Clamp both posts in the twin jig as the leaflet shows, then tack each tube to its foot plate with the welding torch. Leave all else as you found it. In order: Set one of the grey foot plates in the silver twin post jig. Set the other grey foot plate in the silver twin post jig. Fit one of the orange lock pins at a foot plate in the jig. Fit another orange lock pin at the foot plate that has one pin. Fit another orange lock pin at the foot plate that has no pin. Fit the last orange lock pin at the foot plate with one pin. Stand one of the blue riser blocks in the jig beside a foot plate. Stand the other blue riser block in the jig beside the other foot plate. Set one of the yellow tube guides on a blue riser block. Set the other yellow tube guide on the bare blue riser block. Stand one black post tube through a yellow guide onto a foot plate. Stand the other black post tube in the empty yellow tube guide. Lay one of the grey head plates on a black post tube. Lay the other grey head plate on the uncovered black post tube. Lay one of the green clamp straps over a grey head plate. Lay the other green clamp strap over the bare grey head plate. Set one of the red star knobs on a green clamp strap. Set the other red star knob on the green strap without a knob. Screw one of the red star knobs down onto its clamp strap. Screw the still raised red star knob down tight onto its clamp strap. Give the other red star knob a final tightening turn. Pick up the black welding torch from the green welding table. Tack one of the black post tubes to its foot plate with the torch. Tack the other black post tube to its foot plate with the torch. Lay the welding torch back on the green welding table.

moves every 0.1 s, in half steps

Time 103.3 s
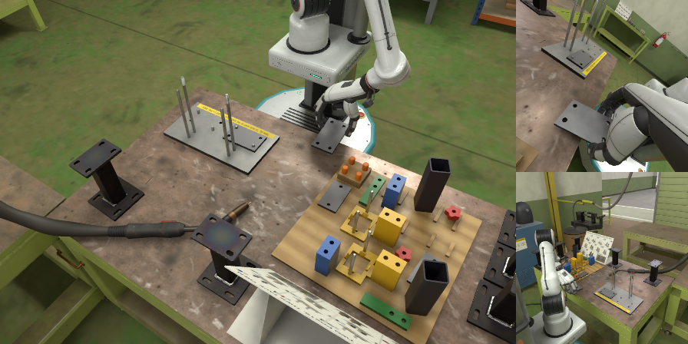C549 R552734501498600496417501556069t521520677i533611678m509611677r486560580l469560572e556600559

hold
hold
hold
hold
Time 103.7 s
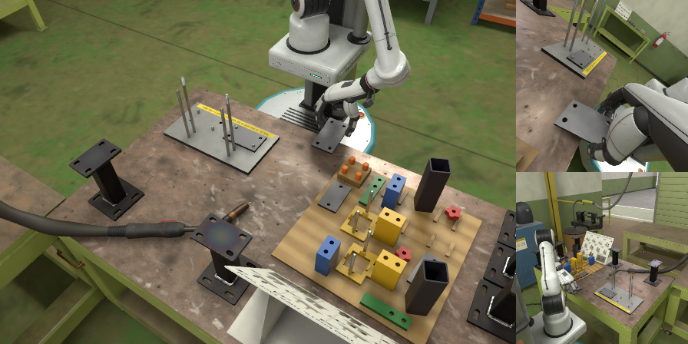C549 R552734501498600496417501556069t521520677i533611678m509611677r486560580l469560572e556600559

hold
hold
hold
hold
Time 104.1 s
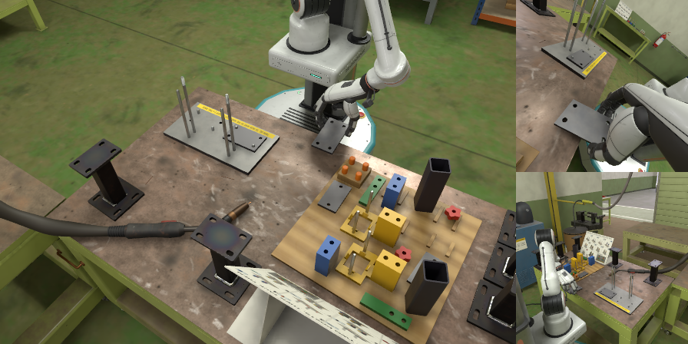C549 R552734501498600496417501556069t521520677i533611678m509611677r486560580l469560572e556600559

hold
hold
R485490505496508502500
R465484510496516502500t505544489m499479495r500501499
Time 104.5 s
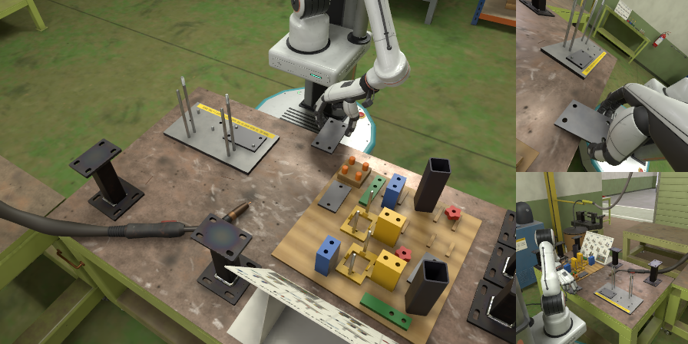C549 R551734502497600495418501558069t521520677i533611678m509611677r486560580l469560572e555599559

R444476514496522502500
R433472517497528504500
R418472520499534503500
R412472521501538502500
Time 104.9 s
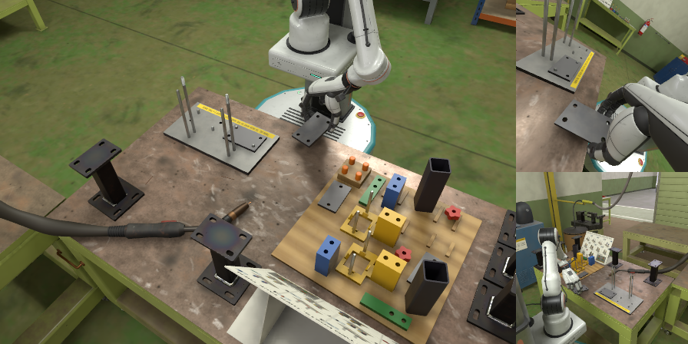C549 R539730504496600494429501571069t522520677i533611678m509611677r486561579l469560572e547597562

R410472520501538502500
R407472519499538503500
R407474519500538504500
R408476516500538504500
